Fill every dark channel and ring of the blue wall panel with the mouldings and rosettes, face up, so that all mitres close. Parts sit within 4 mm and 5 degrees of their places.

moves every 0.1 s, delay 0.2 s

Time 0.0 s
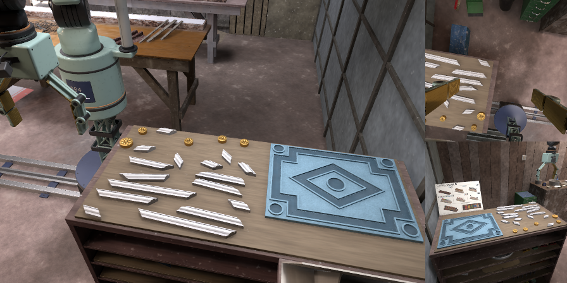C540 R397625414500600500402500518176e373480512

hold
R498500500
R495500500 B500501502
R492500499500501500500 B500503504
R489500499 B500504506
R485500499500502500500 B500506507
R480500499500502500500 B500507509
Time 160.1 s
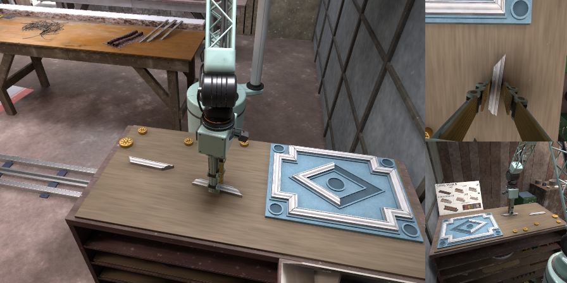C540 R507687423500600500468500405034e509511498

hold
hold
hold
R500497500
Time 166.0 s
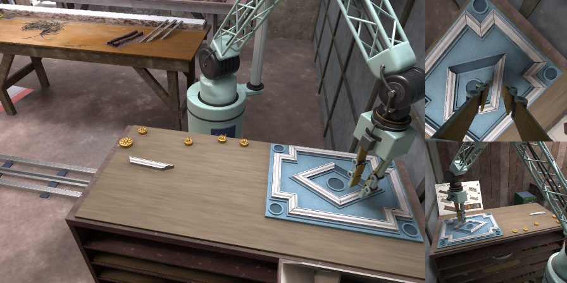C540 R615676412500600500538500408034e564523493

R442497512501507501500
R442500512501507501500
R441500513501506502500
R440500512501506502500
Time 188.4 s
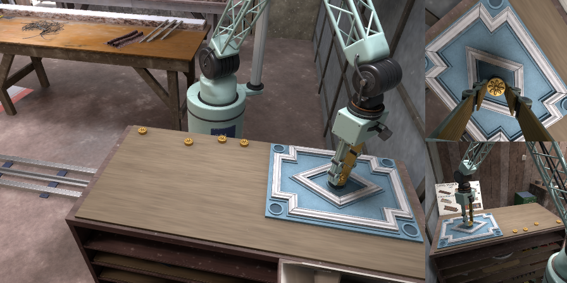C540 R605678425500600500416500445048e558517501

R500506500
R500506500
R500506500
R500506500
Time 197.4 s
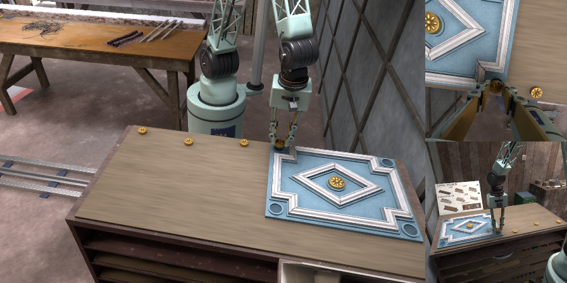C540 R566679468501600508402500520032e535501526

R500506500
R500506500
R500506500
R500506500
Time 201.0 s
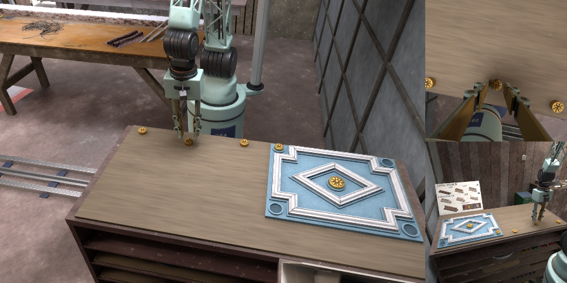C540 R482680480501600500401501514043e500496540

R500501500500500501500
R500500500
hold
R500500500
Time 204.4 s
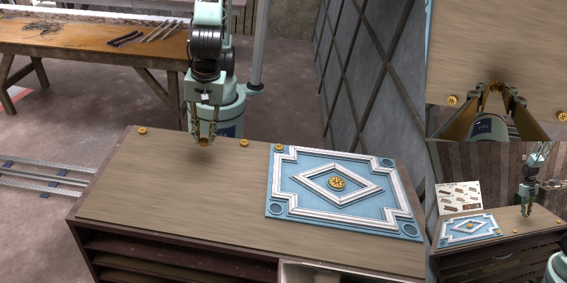C540 R499672460498600501401498515033e508497535

R539501457
R538501457498501497500
R538501457498501497500
R538501456
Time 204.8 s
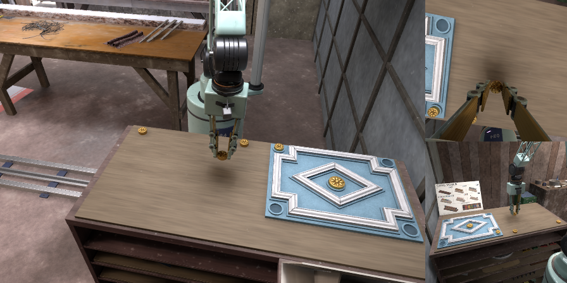C540 R514672442498600502401497516033e514501521

R539501456499501499500
R539501456
R539501457498501498500
R538502457498501498500
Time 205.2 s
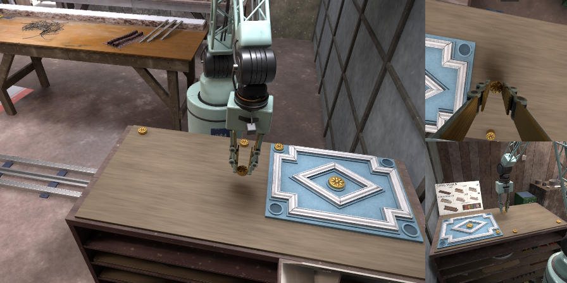C540 R532672422498600502402498518033e522508505

R535504460498501498500
R531508464
R523513474
R515516483
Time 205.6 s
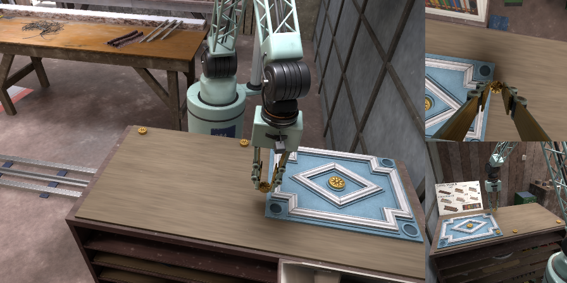C540 R546672405499600502402499520033e529515493

R506514492
R502508497
hold
hold
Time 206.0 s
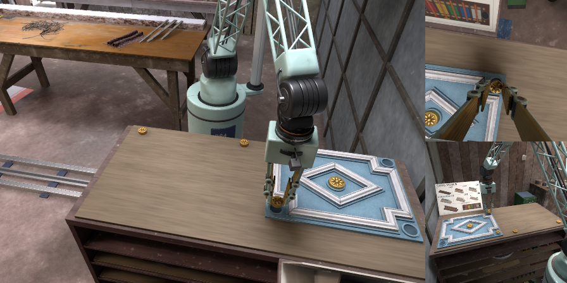C540 R552677399499600501402499520033e532518488

hold
R500502500
R500504500
R500506500
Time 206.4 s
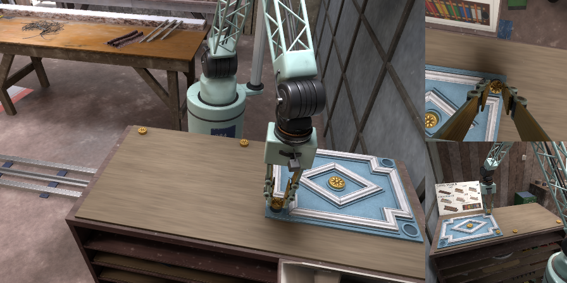C540 R552678399500600500402500520033e531518488

R500506500
R500506500
R500506500
R500506500
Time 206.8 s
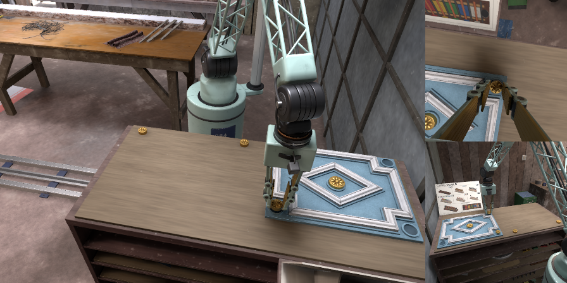C540 R552680399500600500402500520033e532519487

R500506500
R500506500
R500505500
R500503500500501500500
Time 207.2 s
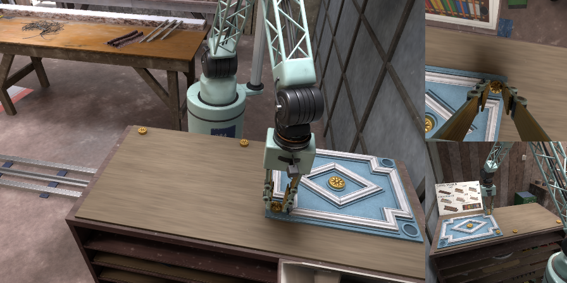C540 R552683399500600500402500520033e532520485

hold
hold
R500500500500500500510
hold
hold
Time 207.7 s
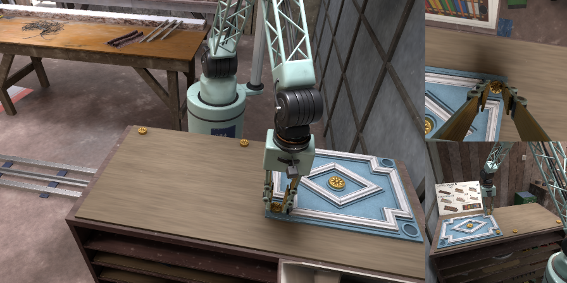C540 R552684399500600500402500520033e532520485

hold
hold
R500496500
R500490500
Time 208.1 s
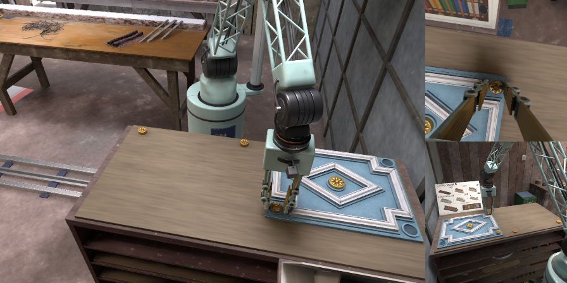C540 R551684399500600500402500520043e532520485

R497481502
R492476507
R480477516500501500500
R468482526500502500500
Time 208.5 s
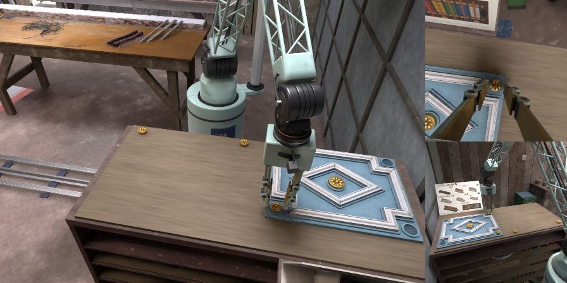C540 R551678400500600500402500520043e532518487

R460490533500502500500
R458496535501502500500
R456499535501503501500
R455500535501503501500
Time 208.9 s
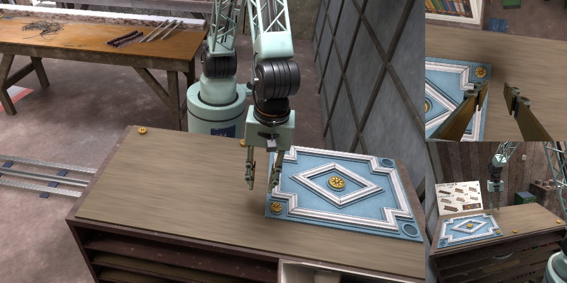C540 R538672411501600498403501523043e525511499

R456500536502502501500
R456500535502502502500
R456500535502503502500
R457500536501503502500
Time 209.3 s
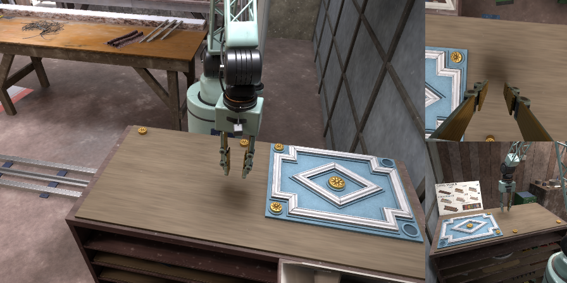C540 R520672426502600499403502526043e516505510

R456501535501502502500
R456500537502502502500
R456500535502503502500
R457500535502503502500
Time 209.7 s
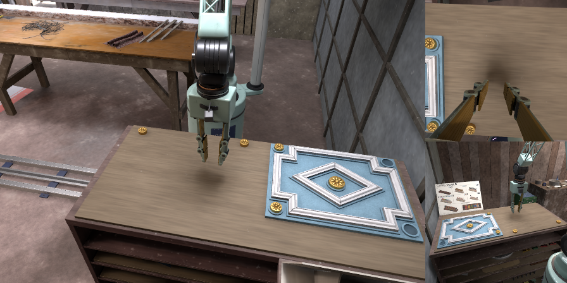C540 R502672441502600498404502529043e508501520

R456500535502503502500
R455500536
R455501535502502502500
R456500535501503503500
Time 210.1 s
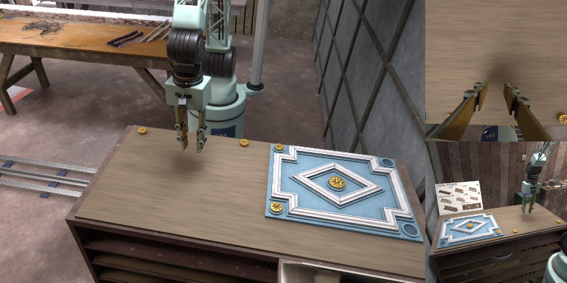C540 R484672455502600499406502533043e502498530

R456500535502503503500
R456499536502502503500
R455501536502502503500
R455501536502503503500
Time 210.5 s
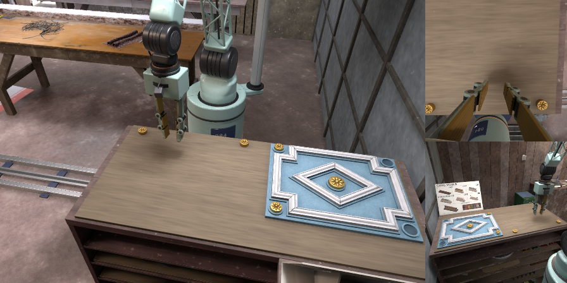C540 R464672472502600498407503537043e495496541

R456501536502503503500
R456501535502503503500
R459505532
R464511528503502503500
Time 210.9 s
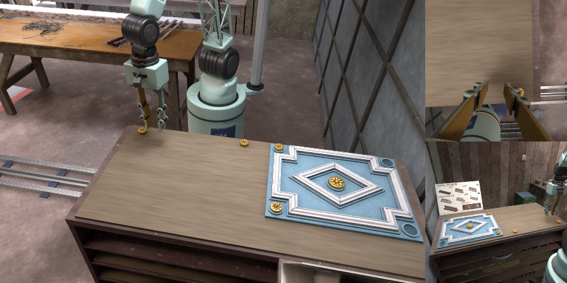C540 R449672485502600498408503540043e492495546

R474518520
R485520512
R494516505
R498508501
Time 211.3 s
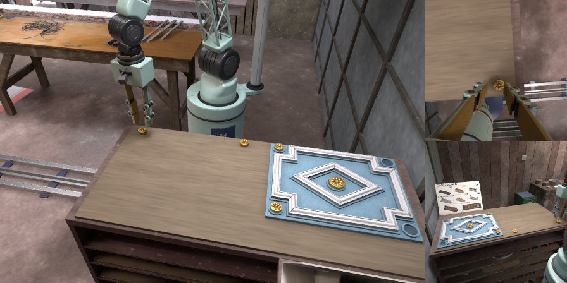C540 R436677496502600498409502542043e484496547

R500503499
hold
hold
hold
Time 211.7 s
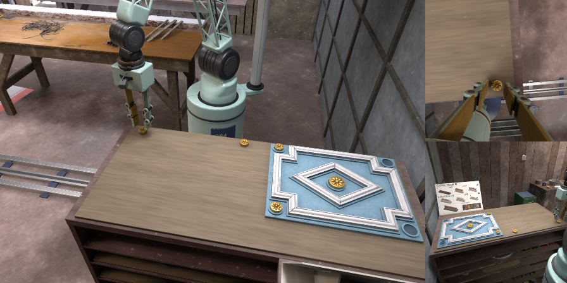C540 R435680496500600500409500542043e481497543

R499502501
R500504502
R500506502
R500507501
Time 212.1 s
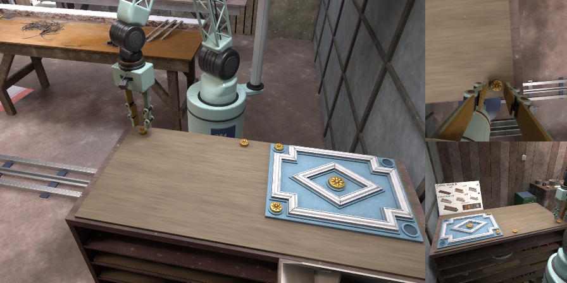C540 R435681496500600500409500542043e481498543

R499510501
R500511501
R500509500
R500505500
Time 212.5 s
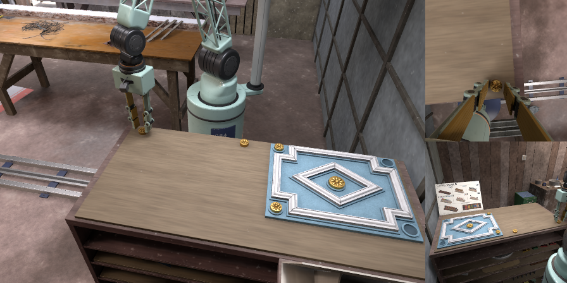C540 R435684497500600500409500542043e479499541

R500502500
hold
hold
R500500500500500500482
hold
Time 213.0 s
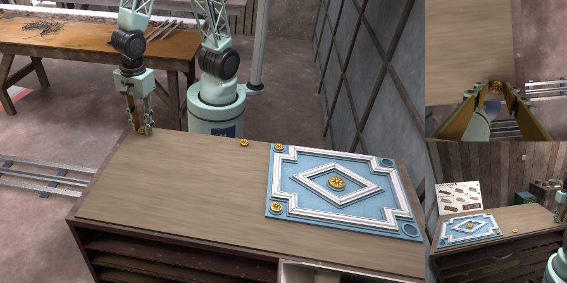C540 R435686497500600500409499542043e477499539

hold
hold
hold
hold
R500497500
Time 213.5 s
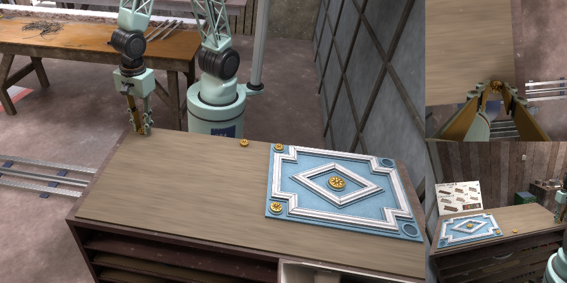C540 R435686497500600500409500542033e477499539

R500493500
R501486500500500500490
R504477498
R513472493
R528473485500499500500
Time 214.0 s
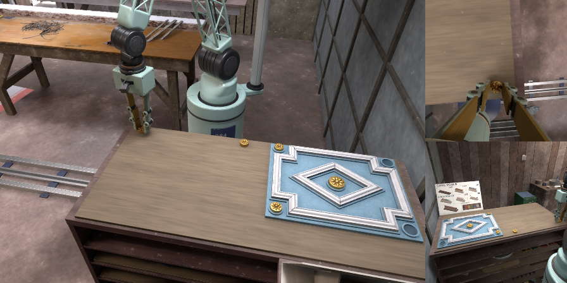C540 R435684497499600500409499542032e479498541

R540481478
R548489474500498499500
R549496473
R550499473499498496500
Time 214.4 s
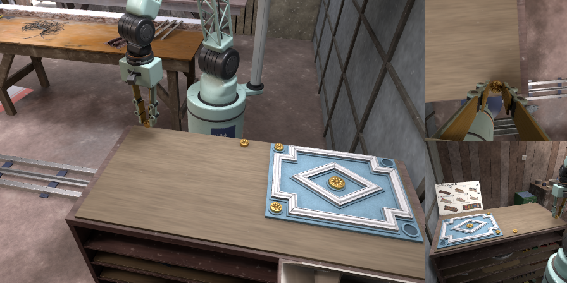C540 R447672490497600501409497541032e494495548

R550500474
R550501473498498496500
R550501473
R551501473499498496500
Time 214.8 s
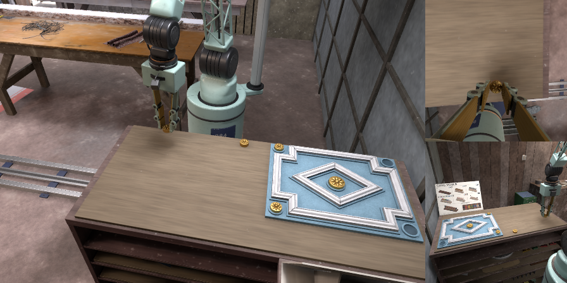C540 R465672480497600502408496539032e499495546

R552501473499498496500
R553501471
R554501471499498497500
R555501471
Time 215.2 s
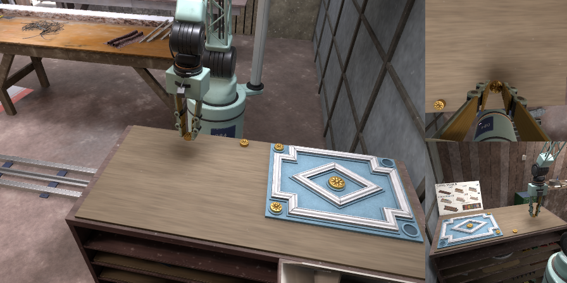C540 R485672469497600501407496537032e504495540

R556501471499498496500
R555501471499498496500
R555501470499498496500
R555501470
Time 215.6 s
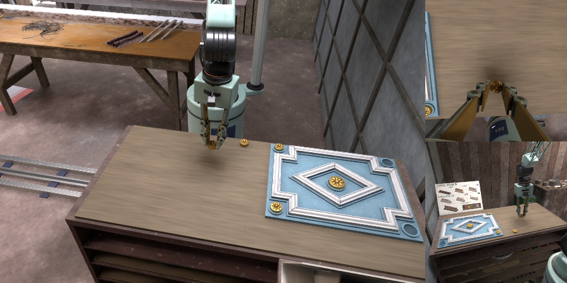C540 R507672457496600501406496535032e511497532

R555501471499498497500
R555501471499498497500
R555501471499498497500
R555501470499498497500
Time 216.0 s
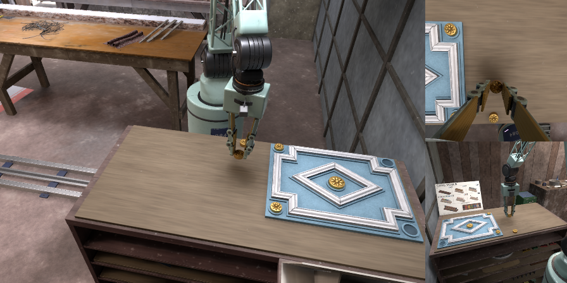C540 R532672443497600501405497532032e522501520

R555502470
R555502470499498497500
R555501471
R555501471499498497500
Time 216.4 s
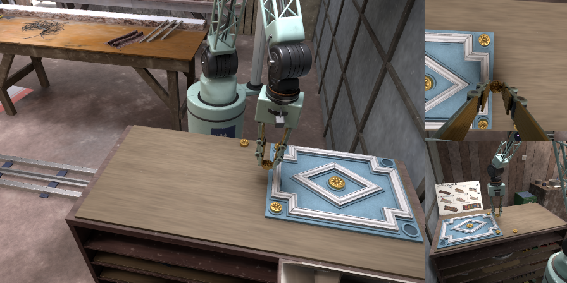C540 R551672432497600501405497530032e530505513

R555501470
R555502470499498498500
R555501470
R555502470499498498500
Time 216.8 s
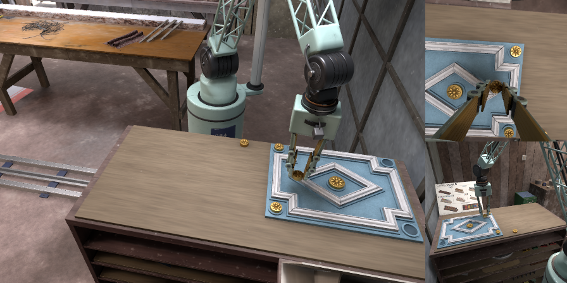C540 R573672420498600501404498528032e541511503

R555502470499498498500
R555502470499498498500
R555502471499498498500
R555502470
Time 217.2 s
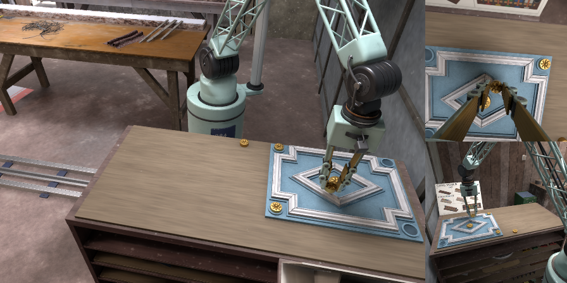C540 R596672408498600501403498525032e553520493

R555502470498498498500
R555502470
R555502470498498498500
R552504472
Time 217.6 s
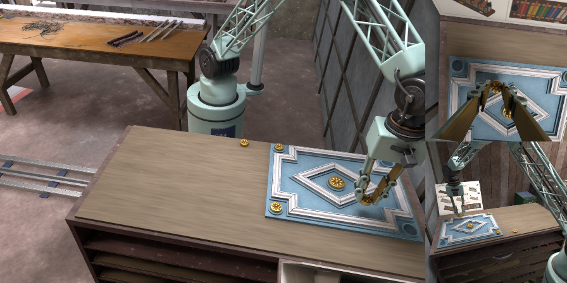C540 R618672395498600502403498523032e566531484

R546507475499498498500
R535512481
R523517486
R512515493
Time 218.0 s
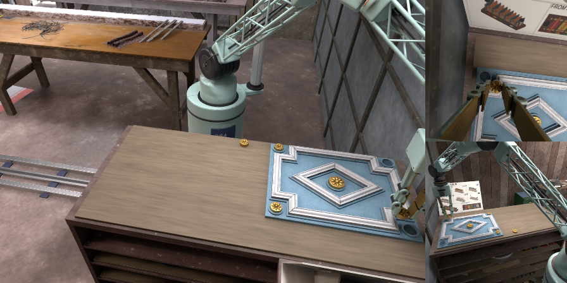C540 R640673383498600501402498520032e581548473

R505510497
R501504500
hold
hold
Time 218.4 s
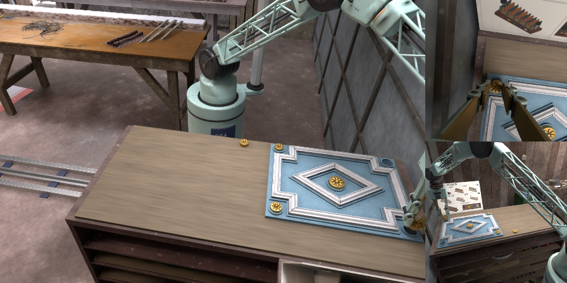C540 R645678380499600501402499520032e583551471

R500501500
hold
hold
R500501500
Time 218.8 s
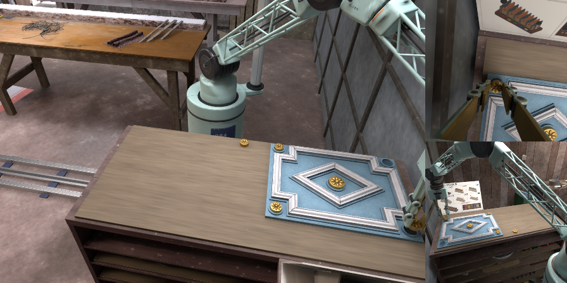C540 R645678380500600500402500520032e583551471

R500503500
R500505500
R500506500
R500506500
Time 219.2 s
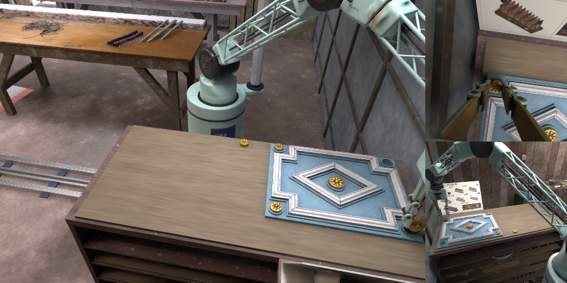C540 R645679380500600500402500520032e583551471

R500506501
R500506501
R500506500
R500506499
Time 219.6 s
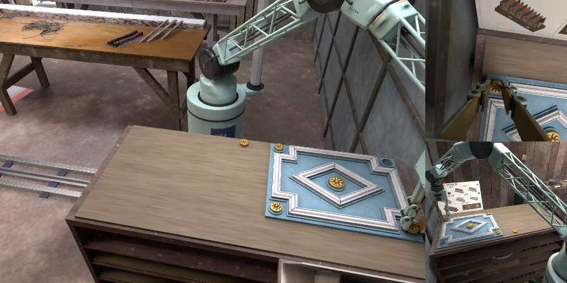C540 R645681381500600500402500520032e583552471

R500505500
R500503500
hold
hold
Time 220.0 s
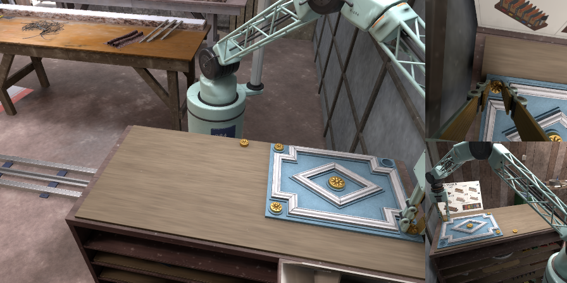C540 R644684380500600500402500520032e583552470

R500501500500500500510
hold
hold
hold
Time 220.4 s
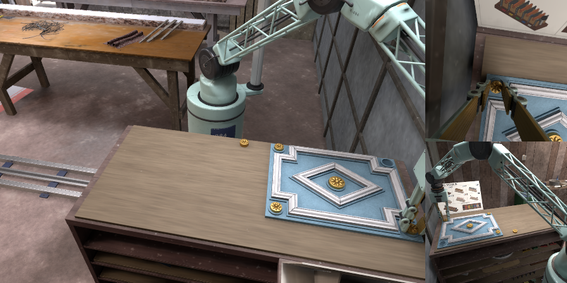C540 R645684380500600500402500520033e584553470

R500499500
R500495500
R500490500
R497481503
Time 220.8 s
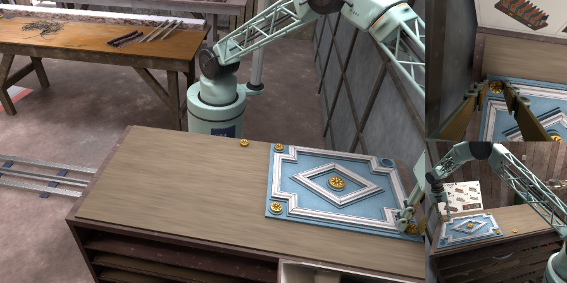C540 R644684380500600500402500520043e584553470

R492475507
R479475519
R466482529500501500500
R458490536
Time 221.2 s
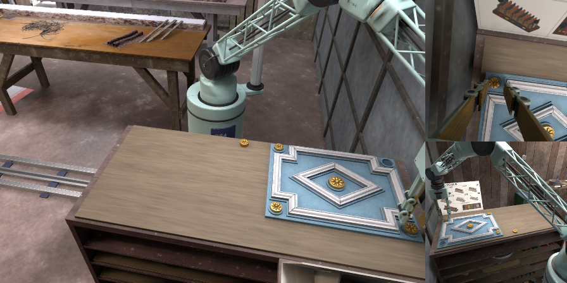C540 R642675382500600500402500520043e582549473

R456495538
R455499539502501501500
R455499539
R455500539502501502500
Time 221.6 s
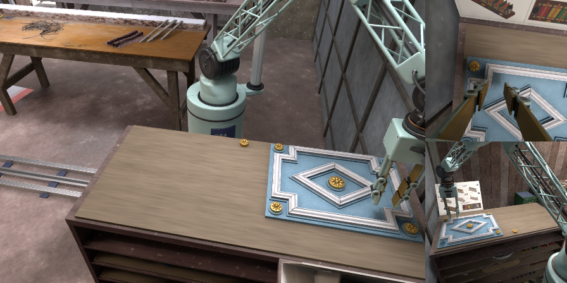C540 R626672397501600499402501521043e570532484

R455500539
R455500539502501502500
R456500538502501501500
R456500539
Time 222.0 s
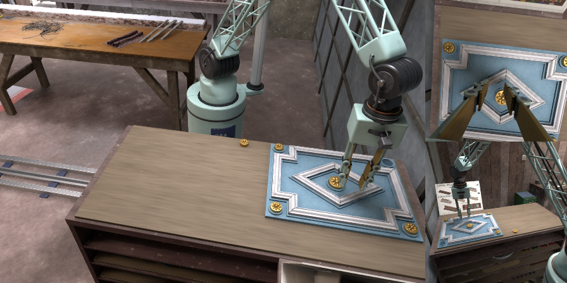C540 R607672414501600499403501522043e559520496

R455499539502501502500
R455500539502501502500
R455500538
R455500538502501502500
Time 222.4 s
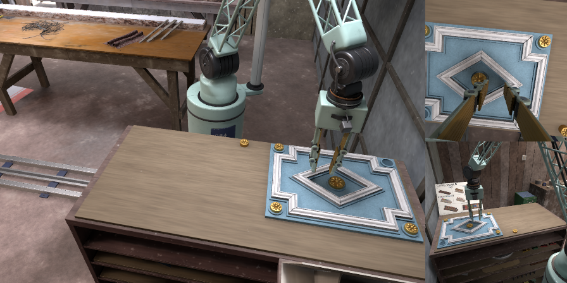C540 R589672430501600499403501524043e548510508

R456499539
R455500539501501502500
R455500538
R455500538502501502500
